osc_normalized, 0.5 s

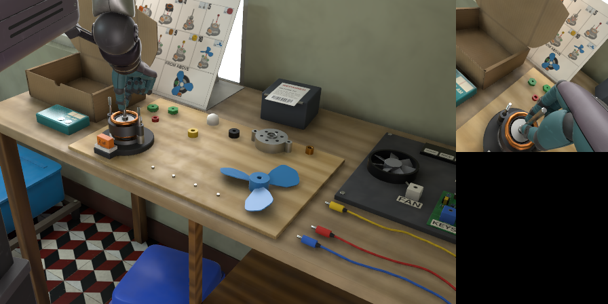R 473 -3 107, 3 21 -98, 100 -10 1, 0, tips 15 37 124, 16 55 126, 6 45 64, -10 42 57, -22 42 52. Base. Camera -455 -411 583, 84 16 -51, 20 -98 3

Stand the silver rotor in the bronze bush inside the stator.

[0.001, -0.001, -0.007, 0.000, 0.000, 0.000, -0.43, -0.006, -0.301, 0.023, 0.018, 0.328, 0.022, -0.011, 0.269, 0.374, 0.001, -0.011, 0.040, -0.003, 0.000, 0.022, 0.000, 0.000, 0.000]
